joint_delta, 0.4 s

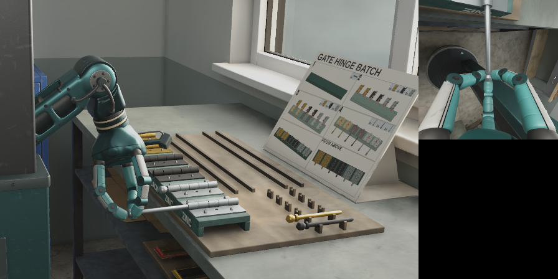R joints 88 -6 131 3 -104 117, 20 -282 52, -53 -5 -84, -74 50 44, 10, tips 0 -13 151, 11 7 151, -11 7 151. Torso joints 725. Base. Camera -1002 5 476, 89 -37 -26, -38 -93 5

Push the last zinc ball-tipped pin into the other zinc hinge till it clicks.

R502511490501500498498t500520488i476483480m523485483
